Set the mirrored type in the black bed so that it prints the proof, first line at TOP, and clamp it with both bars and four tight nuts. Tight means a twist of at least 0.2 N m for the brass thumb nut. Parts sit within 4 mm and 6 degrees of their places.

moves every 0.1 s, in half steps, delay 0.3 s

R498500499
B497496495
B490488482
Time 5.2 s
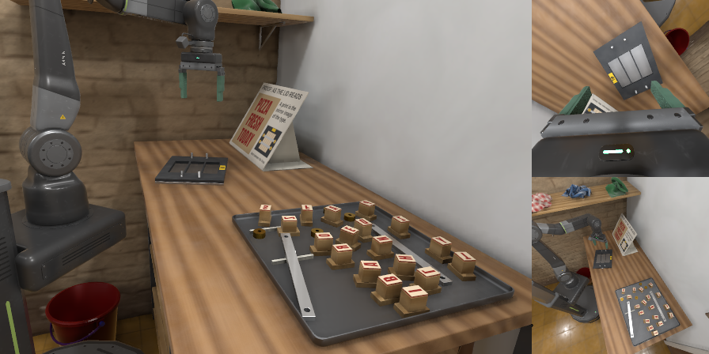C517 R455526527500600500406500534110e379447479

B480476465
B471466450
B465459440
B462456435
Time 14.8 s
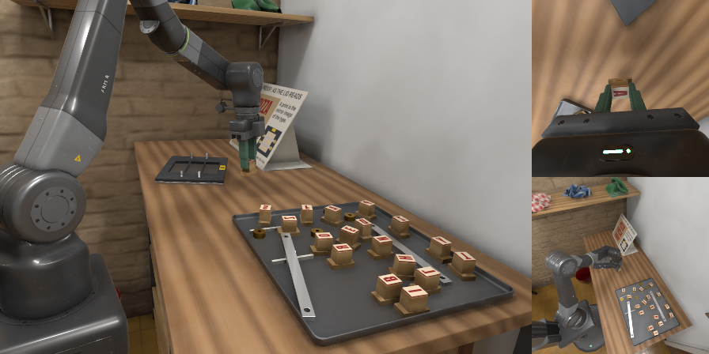C517 R491565496506600499557497582029e436460435

R445498595506562499500
R445498595506562499500
R445498595508560498500
R445500595506552499500
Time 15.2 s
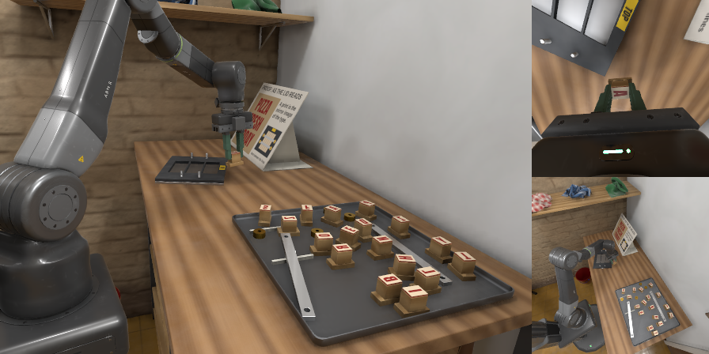C517 R479565517507600499587494549029e432465447

R447500595504542499500
R448502593504528499500
R452506583504514499500
R466516555502506500500
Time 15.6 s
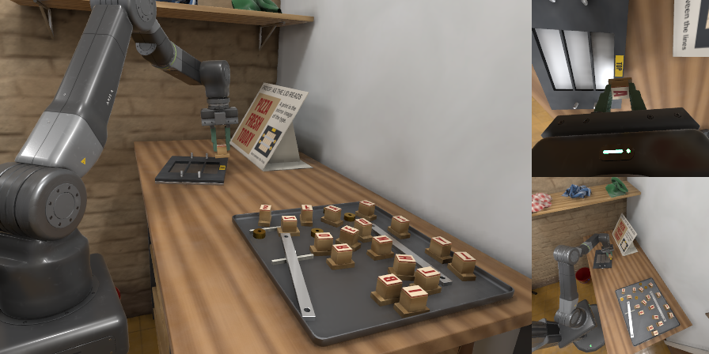C517 R467566539508600499599492513029e427474460

R482526527
R494518508
R498506500
hold
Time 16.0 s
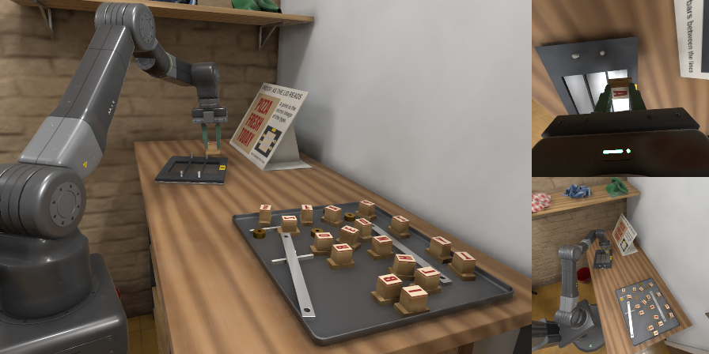C517 R460569552509600500599491505029e424482469

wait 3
R503498495
R502498493
hold
hold
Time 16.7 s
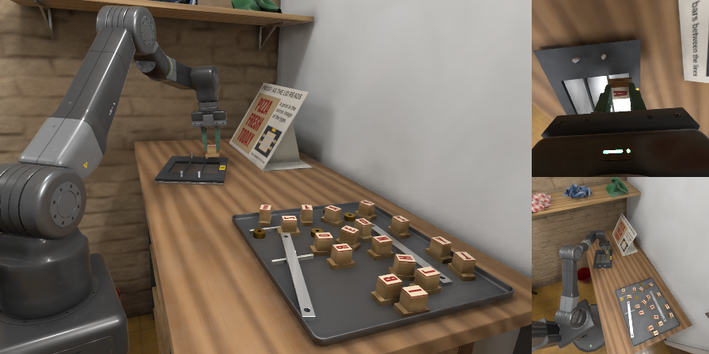C517 R460570552509600500599491506029e424483469

hold
R499506496
R499516496502498500500
R499520496
R500516498
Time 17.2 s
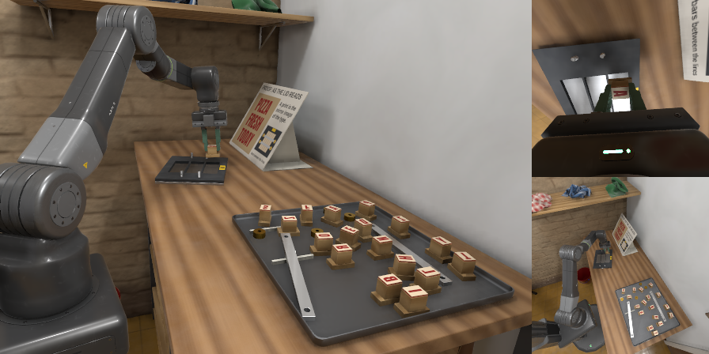C517 R460570552509600500599491506029e424483469

R500512498
R500508498
R500506498
R500504498
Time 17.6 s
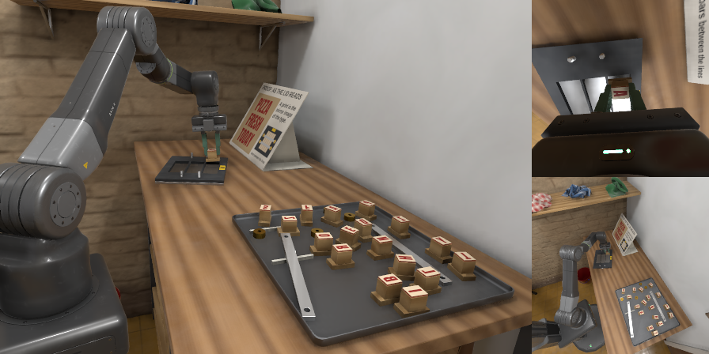C517 R460575551509600501599491506029e424484470

R497504497
R495502497500500502500
R497502497499500506500
R500504498500500510500
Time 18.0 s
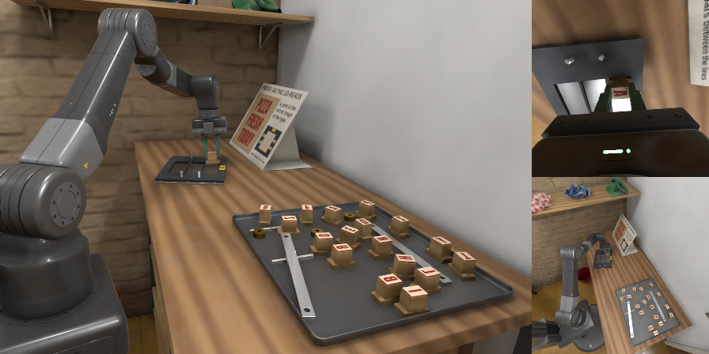C517 R460576552509600501599491506029e424484470

R500506500501500512500
R500506500500500510500
R500504498499500506500
hold
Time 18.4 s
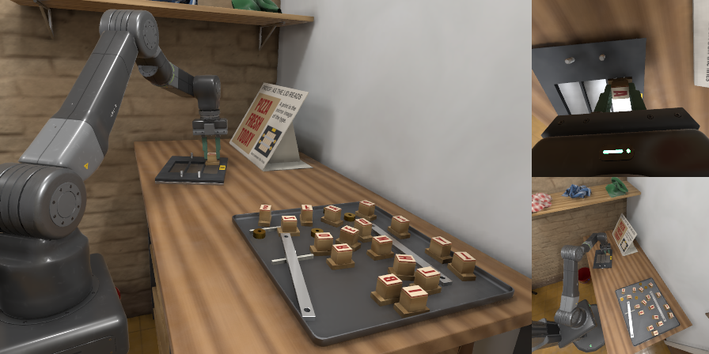C517 R460578552504600501600496506029e426485471

hold
R498498499500500500511
hold
hold
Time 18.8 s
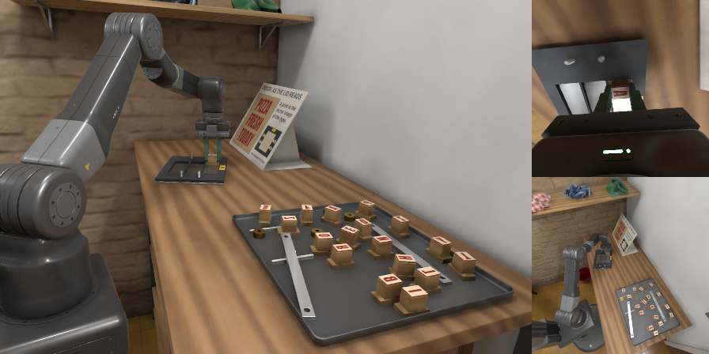C517 R460579552500600501600500506029e427486471

hold
R500498498
hold
R501484496
R499458496
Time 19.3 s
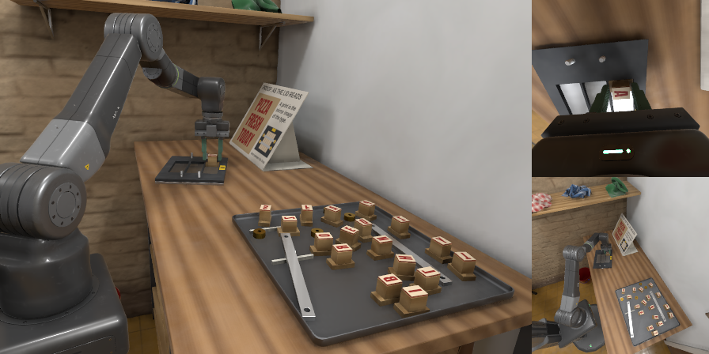C517 R460579552500600500600500506040e427486471

R509444479500500500503
R524448447
R538464419
R545480403500498500500
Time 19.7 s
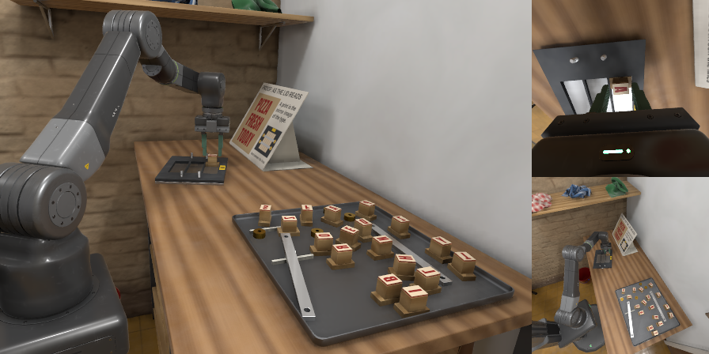C517 R460572551500600500600500506040e427483469

R548494398
R549498396500498500500
R549498396
R549498396500498498500
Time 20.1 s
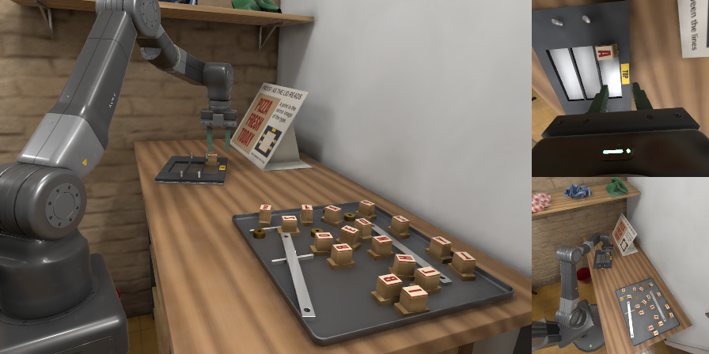C517 R470567532500600501600500507043e430472456

R549498396
R549498396498498500500
R549498396498498500500
R549498396
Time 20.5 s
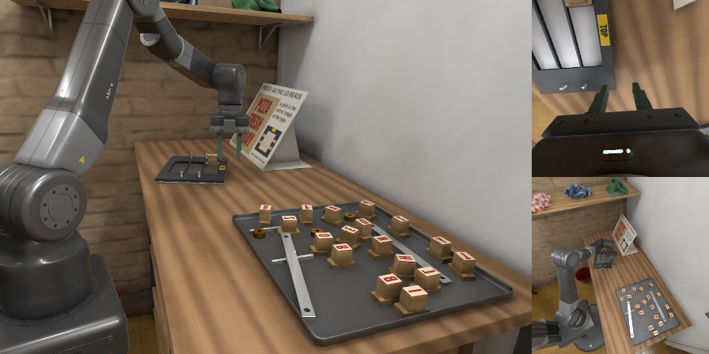C517 R482567507500600501600500509043e434464443

R549496396500498500500
R549496396500496500500
R547498396
R548498398498498499500
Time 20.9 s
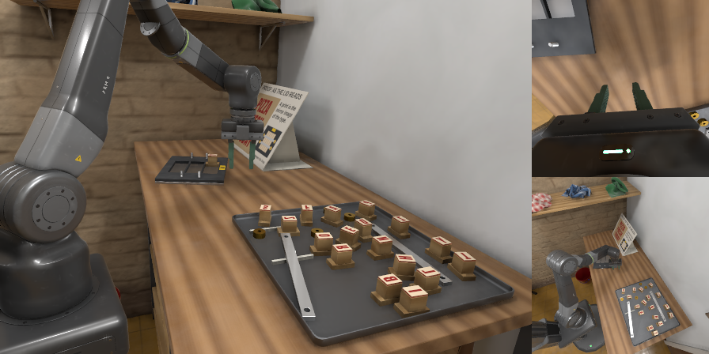C517 R493567485500600501599500510043e437459432

R550498398
R549500396500498500500
R547498396500498500500
R548498398498498499500
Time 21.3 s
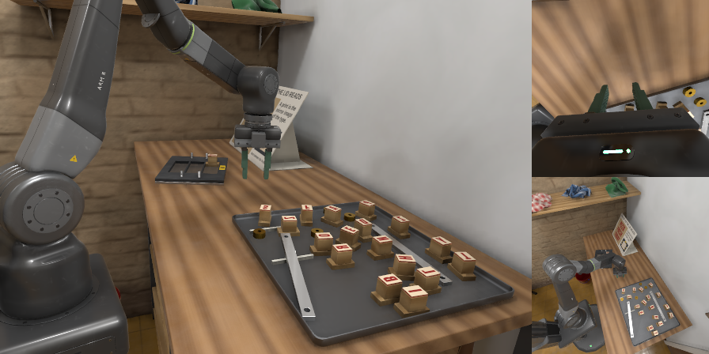C517 R502567466500600500599500512043e440456422

R548498400498498499500
R547498402
R540498416500498500500
R528500438
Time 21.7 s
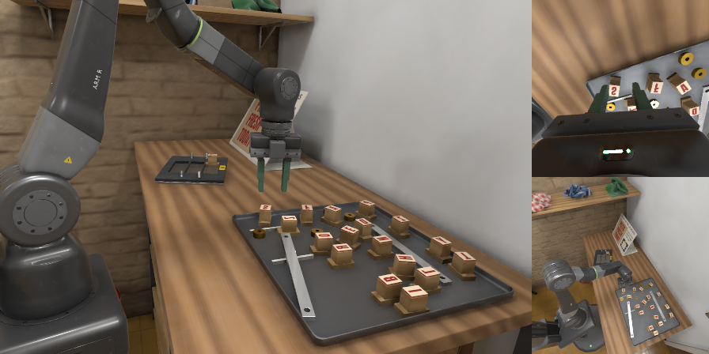C517 R512567445500600500599500514043e444454414

R518500463
R506498484
hold
hold
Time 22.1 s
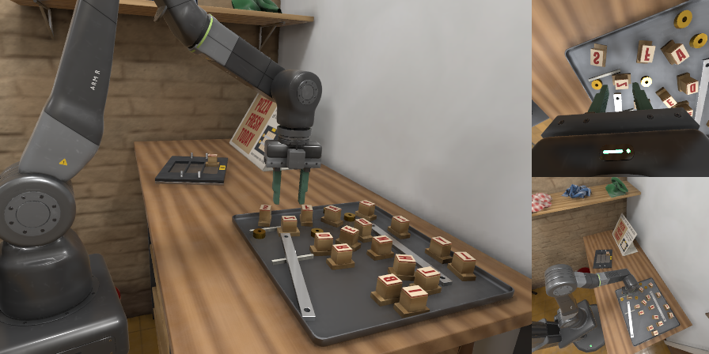C517 R519567431500600501599500514043e447455409

hold
hold
hold
R496500501
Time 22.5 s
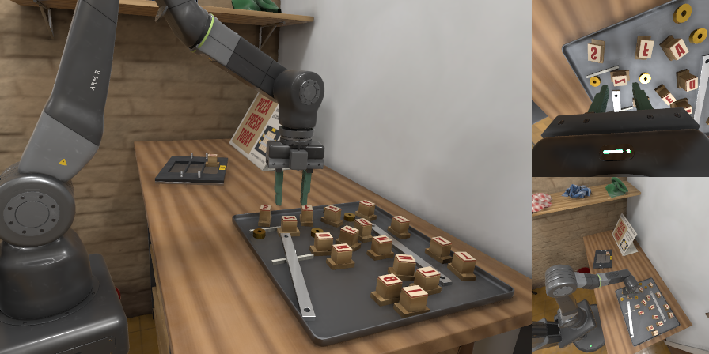C517 R519567430500600500599500514043e447455409

hold
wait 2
R498516500
R498534500
R500544500
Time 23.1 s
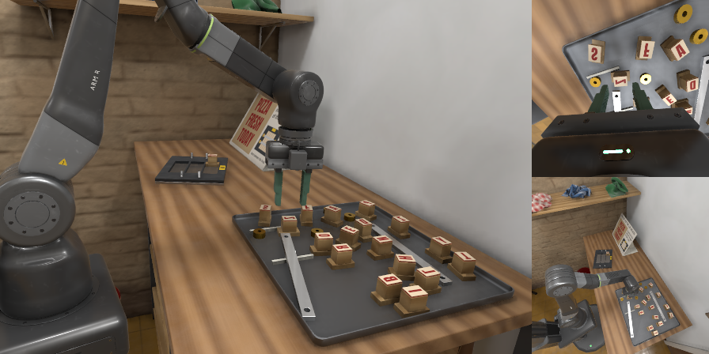C517 R519567431500600500599500514043e447455409

R500542498
R498536499
R498526499
R498514500
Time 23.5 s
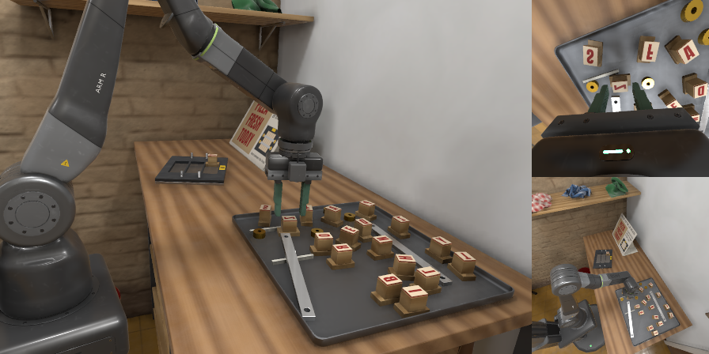C517 R519576431500600500599500514043e451457412

R498504499
hold
R498498499500500498460
R498498500500500498460
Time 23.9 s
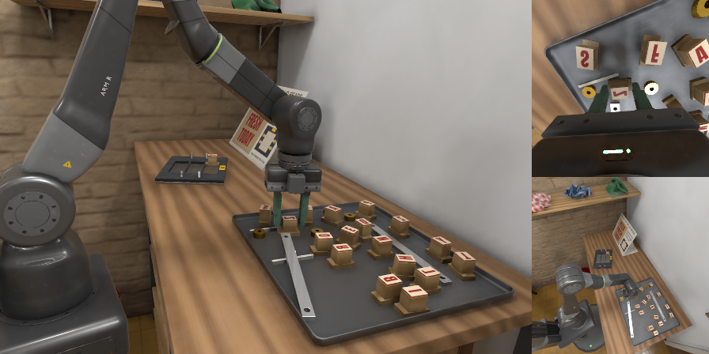C517 R519579431500600500599500514043e453458413

R498498500500500500460
hold
R498500499500500500463
hold
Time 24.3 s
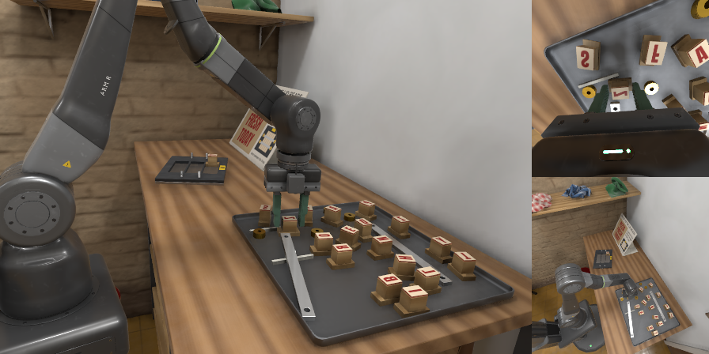C517 R519579431500600500599500514037e453458413

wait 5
R500474498
R497450503
R488432517
R478434538
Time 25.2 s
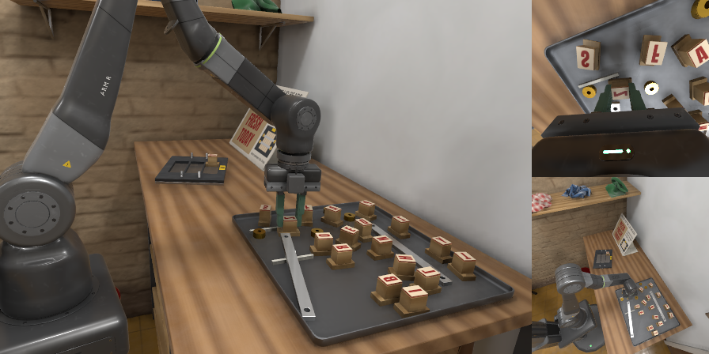C517 R519579431500600500599500514029e452457412

R466454566
R455482585500502498500
R449496595
R449498596501502498500
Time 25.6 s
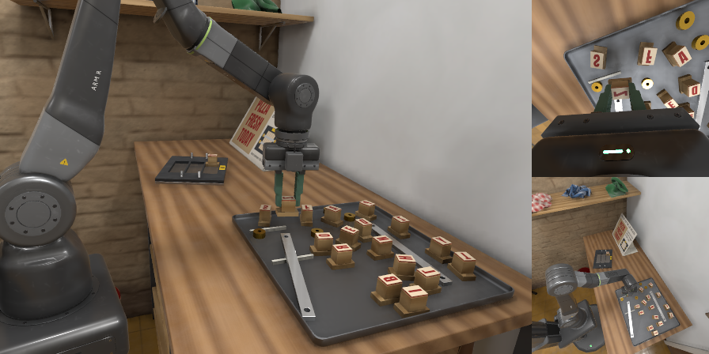C517 R516566436500600500599500514029e444454411

R451498596
R449500595501502498500
R449500595501504498500
R449500595
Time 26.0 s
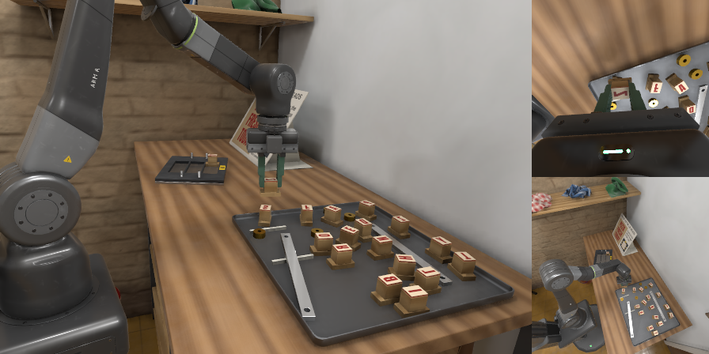C517 R506565457502600499599498513029e439454418

R451500594502502500500
R451500594501502498500
R451498594501502498500
R451498594501502498500
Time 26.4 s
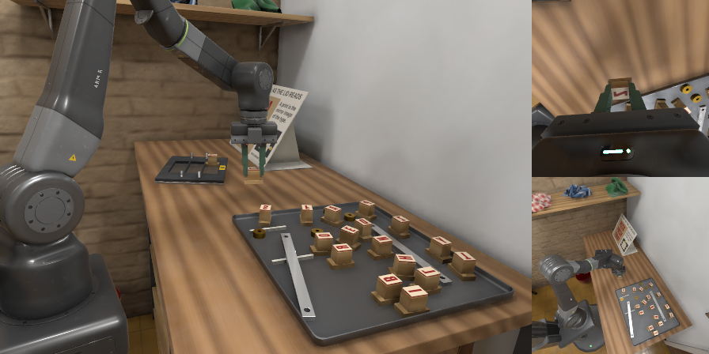C517 R495565477504600499599496511029e436456426

R451498594501502498500
R450498592501502498500
R450500592
R450498592502502500500
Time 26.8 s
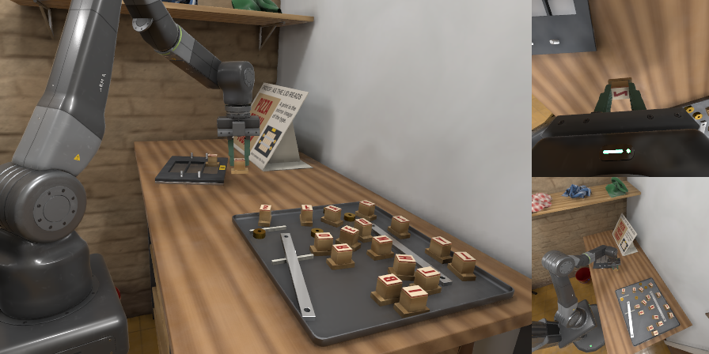C517 R485565498506600499599494509029e432460436

R451498594501504498500
R451498594
R450500592501502498500
R452502590
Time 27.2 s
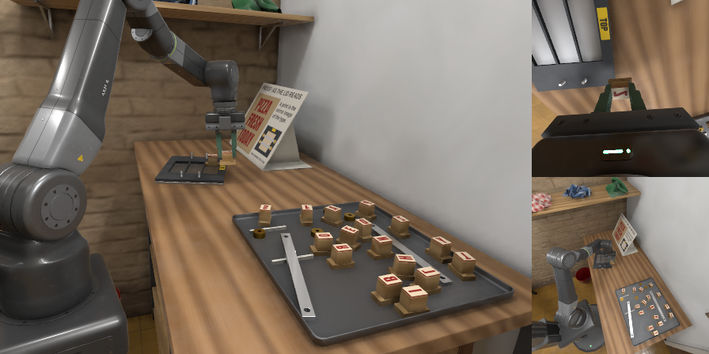C517 R474565518507600500599493508029e429466448

R457520578
R465538562502500500500
R481546533
R494540510
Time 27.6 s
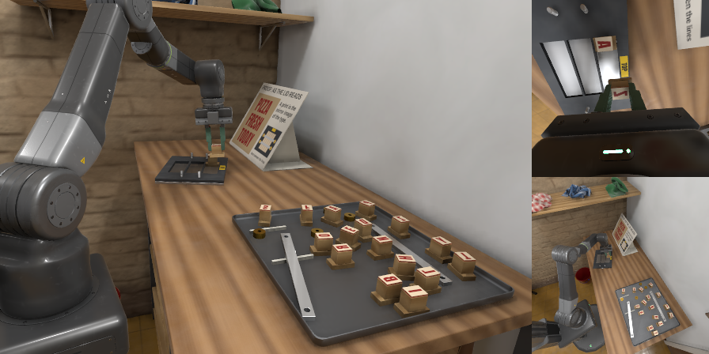C517 R464566538509600500599491506029e425475461

R500522498
R499506496
hold
hold
